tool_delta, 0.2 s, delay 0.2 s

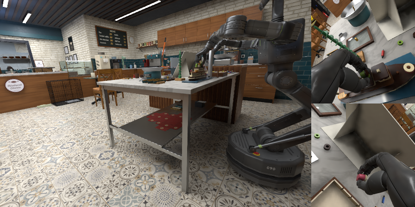R 588 -20 1524, 0 100 0, -91 0 41, 9, tips 15 35 124, 24 59 125, 6 59 125, -10 43 56, -22 42 51. L 384 4 1189, 1 100 6, 84 3 -54, 10, tips 15 -32 124, 24 -55 126, 6 -57 125, -10 -43 56, -22 -42 51. Base. Camera 934, -1 27 96, 100 4 0

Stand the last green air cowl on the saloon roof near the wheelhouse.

R500500500500500500491t503511497i498491497m500498499r500499500l501500500 L499500503500500500490t501493498i499504498m500502499r500500500l500500500 B500500500
